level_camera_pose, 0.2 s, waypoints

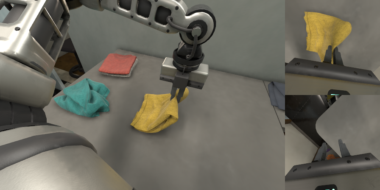R 325 228 -8, 0 100 1, -65 -1 76, 38. L 107 279 261, 0 100 0, 93 0 -37, 7. Base. Head 36 46. Camera 1181, 0 72 70, 100 0 0
R581557248500600501435499576038 L527570315500600500593500463007 B500500500 E500500

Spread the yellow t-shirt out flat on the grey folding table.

L524563318500600500594500467007
